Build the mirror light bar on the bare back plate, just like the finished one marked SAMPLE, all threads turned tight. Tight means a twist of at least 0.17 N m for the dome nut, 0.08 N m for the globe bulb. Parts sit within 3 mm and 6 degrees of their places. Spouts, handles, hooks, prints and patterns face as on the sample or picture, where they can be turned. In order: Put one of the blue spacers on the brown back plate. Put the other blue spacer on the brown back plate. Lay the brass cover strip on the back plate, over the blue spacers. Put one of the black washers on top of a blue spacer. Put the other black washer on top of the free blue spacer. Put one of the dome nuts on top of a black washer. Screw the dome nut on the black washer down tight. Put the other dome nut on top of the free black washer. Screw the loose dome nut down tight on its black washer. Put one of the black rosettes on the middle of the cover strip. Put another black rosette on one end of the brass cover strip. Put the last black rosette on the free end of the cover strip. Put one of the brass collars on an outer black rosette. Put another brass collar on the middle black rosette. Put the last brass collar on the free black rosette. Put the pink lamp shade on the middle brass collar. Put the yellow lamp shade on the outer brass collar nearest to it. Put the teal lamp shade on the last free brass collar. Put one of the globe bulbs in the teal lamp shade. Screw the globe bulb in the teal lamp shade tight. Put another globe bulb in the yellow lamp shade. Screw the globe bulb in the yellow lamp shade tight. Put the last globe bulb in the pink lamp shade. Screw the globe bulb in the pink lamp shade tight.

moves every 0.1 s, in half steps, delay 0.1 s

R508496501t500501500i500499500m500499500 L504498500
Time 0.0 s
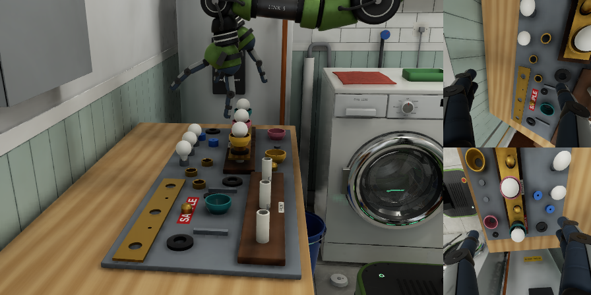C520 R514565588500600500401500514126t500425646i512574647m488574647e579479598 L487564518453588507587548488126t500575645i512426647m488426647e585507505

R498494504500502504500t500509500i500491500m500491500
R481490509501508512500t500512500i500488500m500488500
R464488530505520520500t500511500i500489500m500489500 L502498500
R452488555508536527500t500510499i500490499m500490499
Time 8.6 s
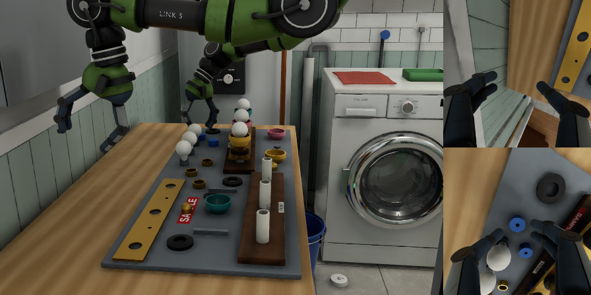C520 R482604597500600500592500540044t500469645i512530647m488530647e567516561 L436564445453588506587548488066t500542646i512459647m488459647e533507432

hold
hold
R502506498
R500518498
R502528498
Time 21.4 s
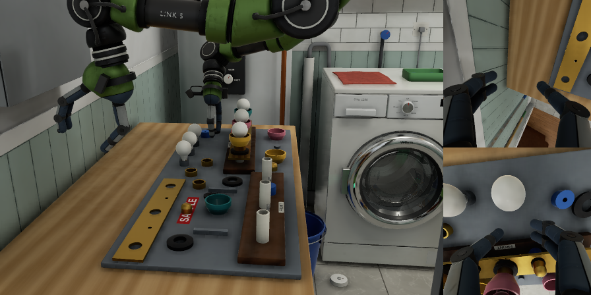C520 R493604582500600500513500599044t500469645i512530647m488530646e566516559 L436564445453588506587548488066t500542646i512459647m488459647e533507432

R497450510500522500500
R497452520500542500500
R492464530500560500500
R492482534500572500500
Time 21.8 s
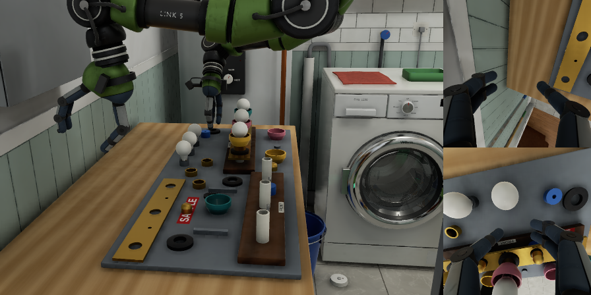C520 R492597583500600500525500597044t500469645i512530647m488530646e569518558 L436564445453588506587548488066t500542646i512459647m488459647e533507432

R489494537500578500500
R489498537502580500500
R491498538502578500500
R489498537502578502500
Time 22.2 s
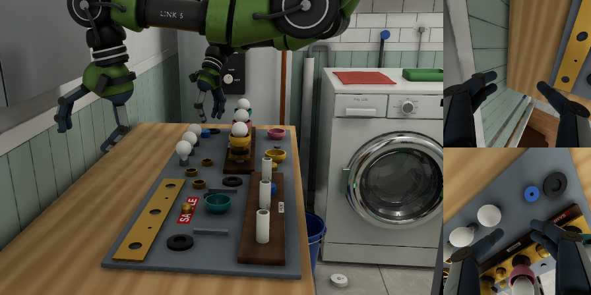C520 R490595590501600500567500575044t500469645i512530647m488530646e573520557 L436564445453588506587548488066t500542646i512459647m488459647e533507432

R489498537500578502500
R489498537500578502500
R489498537502578500500
R489502537502578500500
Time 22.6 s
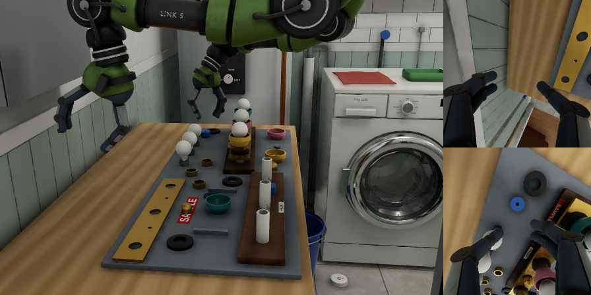C520 R488595597500600500594500534044t500469645i512530647m488530646e576521556 L436564445453588506587548488066t500542646i512459647m488459647e533507432

R492518534502570500500
R492536526502556502500
R497544516502536502500
R500540506500518500500
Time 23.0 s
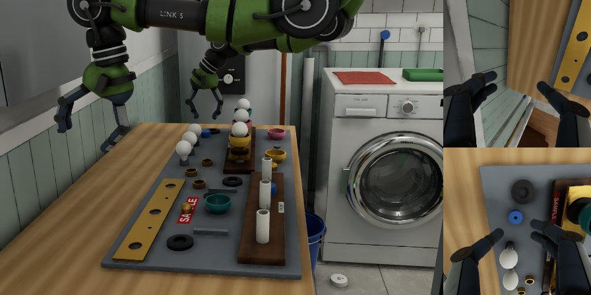C520 R486598604500600500600500490044t500469645i512530647m488530646e575521556 L436564445453588506587548488066t500542646i512459647m488459647e533507432

R502524500500506500500
R502510500
hold
R502498498
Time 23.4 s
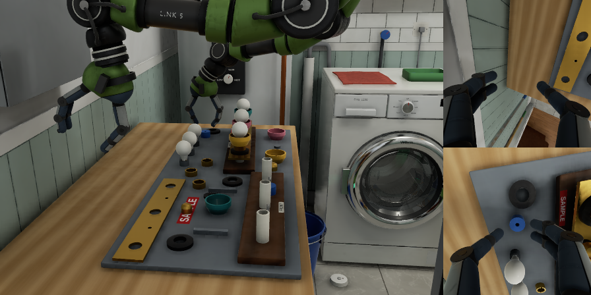C520 R486603605500600500598500482044t500469645i512530647m488530646e573520557 L436564445453588506587548488066t500542646i512459647m488459647e533507432

hold
R502500498
R502508498
R500518498
R500528498
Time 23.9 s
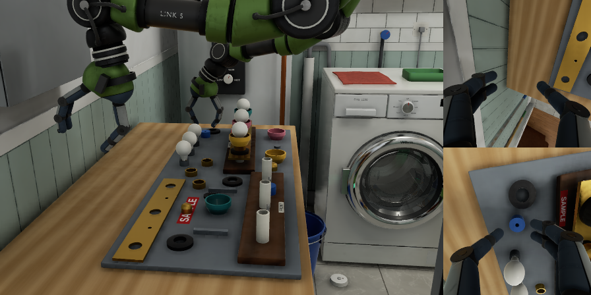C520 R486604605500600500598500483044t500469645i512530647m488530646e573520557 L436564445453588506587548488066t500542646i512459647m488459647e533507432

R502534498
R502530498
R502522498
R502512498
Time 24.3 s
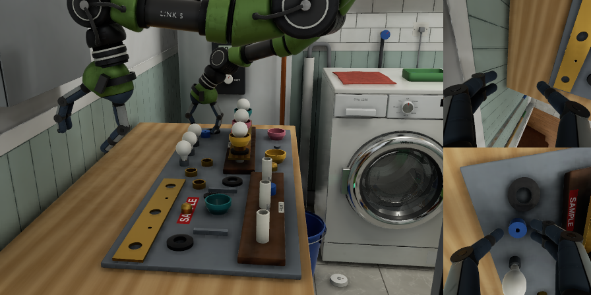C520 R486610605500600500598500483044t500469645i512530647m488530646e570518559 L436564445453588506587548488066t500542646i512459647m488459647e533507432

R502504498
hold
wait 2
Rt500505500i500495500m500495500
hold
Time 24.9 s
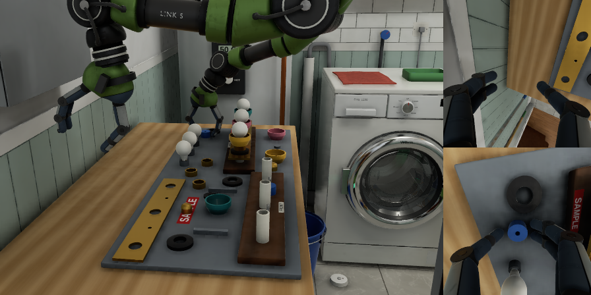C520 R486612605500600500598500483044t500469645i512530647m488530646e569517560 L436564445453588506587548488066t500542646i512459647m488459647e533507432

Ri500495500
Rt500504500i500495500m500495500
Rt500504500i500495500m500495500
Rt500504500i500495500
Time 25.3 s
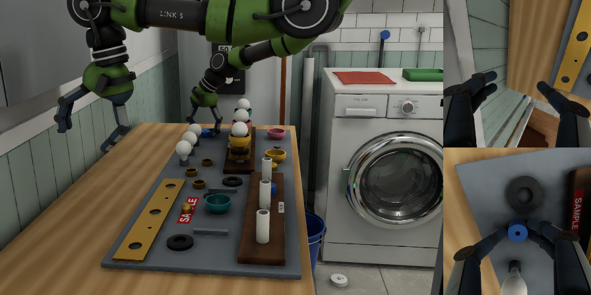C520 R486612605500600500598500483034t500474645i512524647m488525646e569517560 L436564445453588506587548488066t500542646i512459647m488459647e533507432

Rt500504500i500495500m500495500
Rt500504500i500495500m500495500
Rt500499500i500501500m500495500
Rt500504499i500497499m500498499
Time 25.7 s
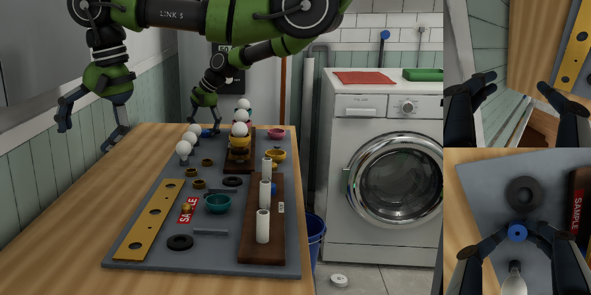C520 R486612605500600500598500483026t500477646i512520647m488520647e569517560 L436564445453588506587548488066t500542646i512459647m488459647e533507432

Rt500508497i500494498m500496498
Rt500511497i500493498m500495498
R502488498t500508497i500494498m500496498
R502470498t500507498m500495498
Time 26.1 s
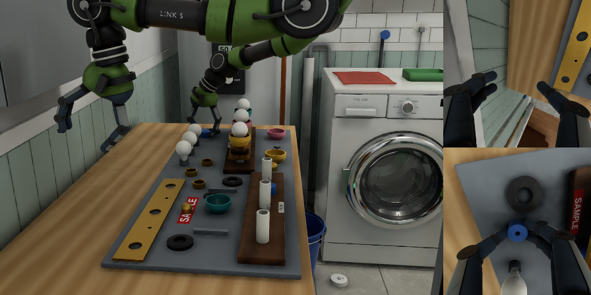C520 R486612605500600500598500483024t500478645i512520647m488520646e569517560 L436564445453588506587548488066t500542646i512459647m488459647e533507432

R502444496m500494498
R503418490500498500500i500493498
R502404472500490500500
R504406444500478500500t500508498m500493498
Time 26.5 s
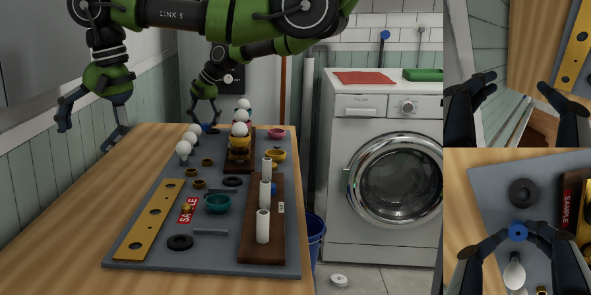C520 R486604604500600500599500483024t500479645i512520647m488520646e573520557 L436564445453588506587548488066t500542646i512459647m488459647e533507432

R504426418500466500500i500492497m500492498
R503454402500458500500t500510497i500491497
R503480396500456500500
R503494392500454500500
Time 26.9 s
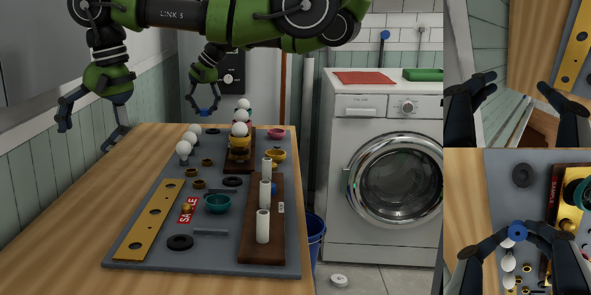C520 R486590592500600501600500501024t500479645i512519646m488519646e580524550 L436564445453588506587548488066t500542646i512459647m488459647e533507432

R503498392498454500500
R503500392498454498500
R503498392498454500500
R505498392498454500500
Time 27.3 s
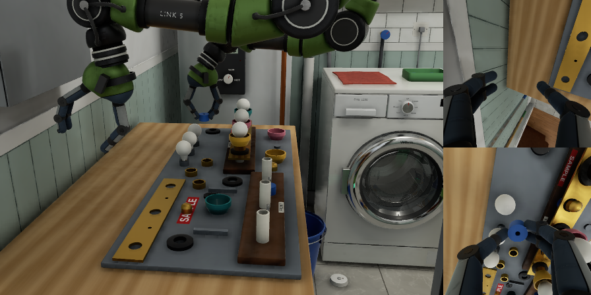C520 R486589572500600501596500530024t500479645i512519646m488519646e583527544 L436564445453588506587548488066t500542646i512459647m488459647e533507432

R507500392500454500500
R507498394500456500500
R511500395498456500500
R513498395498456500500
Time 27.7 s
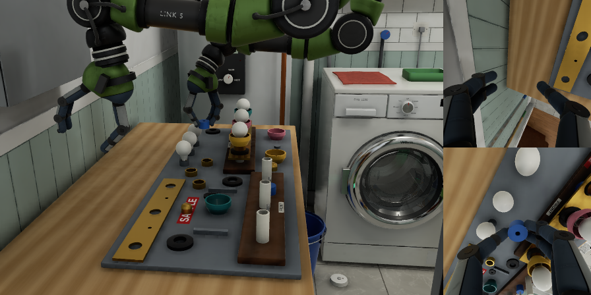C520 R487589553500600501583499556024t500479645i512519646m488519646e585528540 L436564445453588506587548488066t500542646i512459647m488459647e533507432

R515498395498454500500
R517498395498454500500
R521500397500454500500
R523500397500454500500
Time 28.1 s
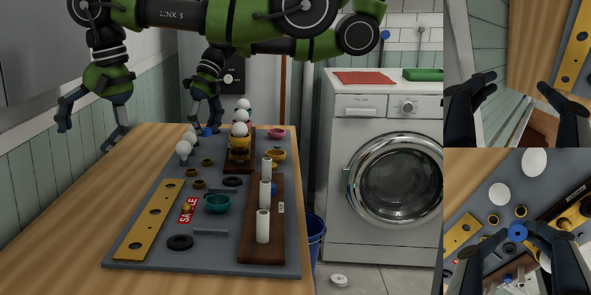C520 R489589533500600501564500577024t500479645i512519646m488519646e586528536 L436564445453588506587548488066t500542646i512459647m488459647e533507432

R527500400498454500500
R529498400498456500500
R533498400498456500500
R535498400500456498500
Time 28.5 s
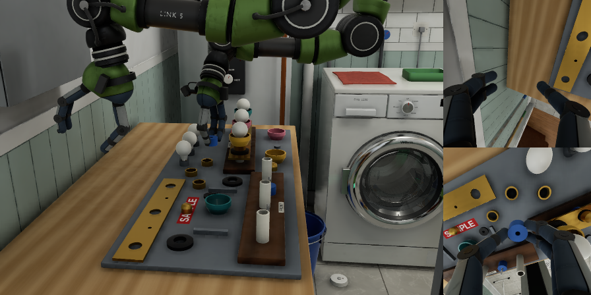C520 R493589515500600501539500592024t500479645i512519646m488519646e587528533 L436564445453588506587548488066t500542646i512459647m488459647e533507432

R537498400500454500500
R537498402498454500500
R541500403498454500500
R543500403498456498500
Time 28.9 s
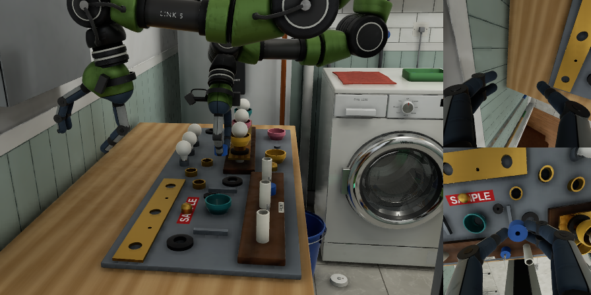C520 R499589497500600501512499599024t500479645i512519646m488519646e587528529 L436564445453588506587548488066t500542646i512459647m488459647e533507432

R547500403500454498500
R547498405500454500500
R547498405498454500500
R549498405498456500500
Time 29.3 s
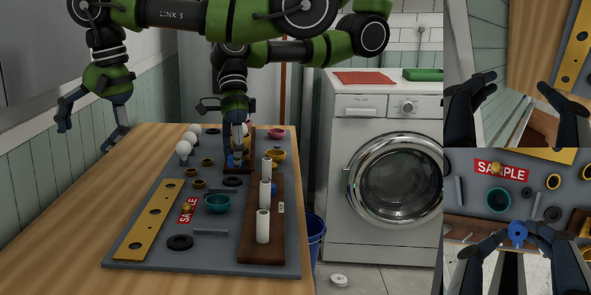C520 R507589479500600501483499598024t500479645i512519646m488519646e586528524 L436564445453588506587548488066t500542646i512459647m488459647e533507432

R549500405498456500500
R549500403498456500500
R546506409500456498500
R544514417500460498500
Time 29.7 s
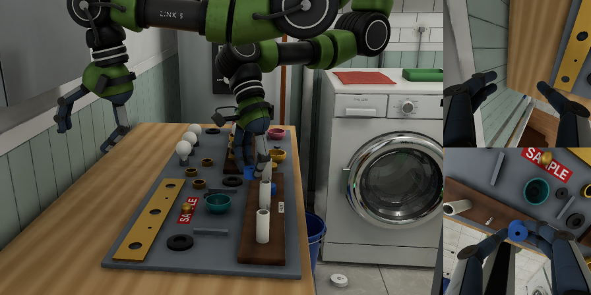C520 R516590461499600500456499590024t500479645i512519646m488519646e584526518 L436564445453588506587548488066t500542646i512459647m488459647e533507432

R533522434500468500500
R523530457498480500500
R513528479498490500500
hold
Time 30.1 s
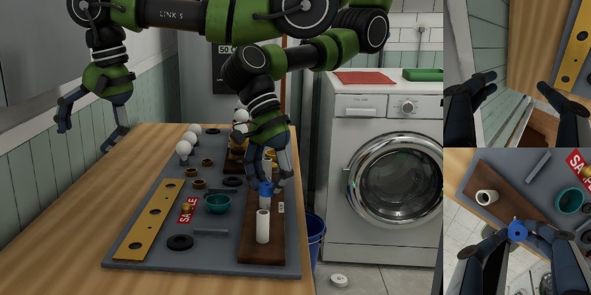C520 R522594448500600501438499578024t500479645i512519646m488519646e581524511 L436564445453588506587548488066t500542646i512459647m488459647e533507432

hold
hold
hold
hold
R502500504
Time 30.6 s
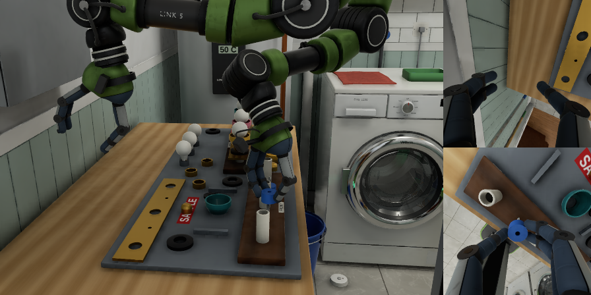C520 R522596447500600500437500577024t500479645i512519646m488519646e580523511 L436564445453588506587548488066t500542646i512459647m488459647e533507432

hold
hold
hold
R500502504
R498506504
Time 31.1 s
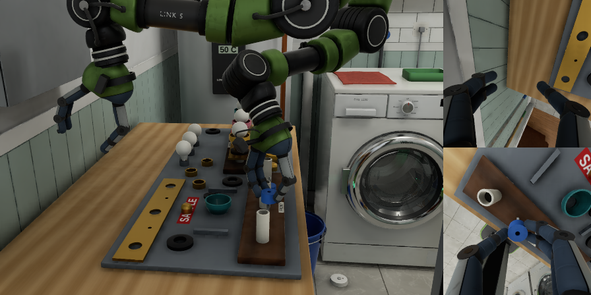C520 R522596448500600500437500577024t500479645i512519646m488519646e580524511 L436564445453588506587548488066t500542646i512459647m488459647e533507432

R498512504
R500516502
R502520502
R504524500
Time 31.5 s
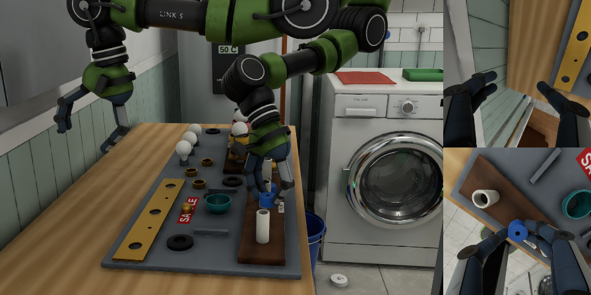C520 R522598448500600500437500578024t500479645i512519646m488519646e579523511 L436564445453588506587548488066t500542646i512459647m488459647e533507432

R502532502
R502538502
R502536502
R502532502
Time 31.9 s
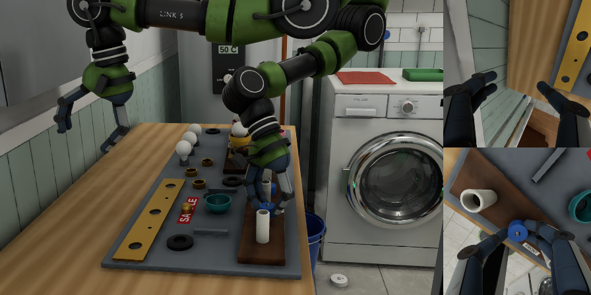C520 R522605448500600500437500577024t500479645i512519646m488519646e578522510 L436564445453588506587548488066t500542646i512459647m488459647e533507432

R502520502
hold
hold
R502500502
